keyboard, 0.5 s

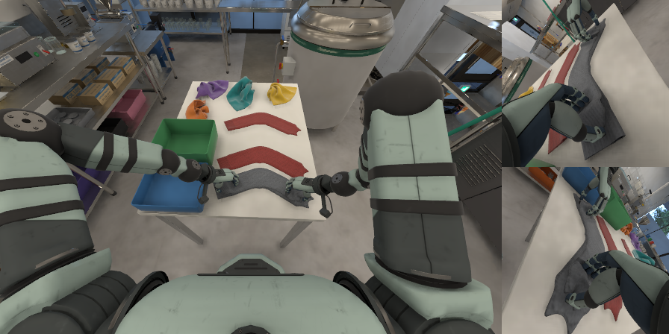R 175 593 268, 0 100 0, -82 0 57, 52, tips 12 7 105, 18 72 105, 3 72 105, -11 72 102. L -92 593 301, 0 100 -1, -87 0 -48, 52, tips 13 -7 104, 18 -72 105, 3 -72 105, -11 -72 102. Base. Head 0 56. Camera 1411, 0 83 56, 100 0 0

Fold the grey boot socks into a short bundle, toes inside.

R> d6 f1 s3 L> a6 f1 s3 x1
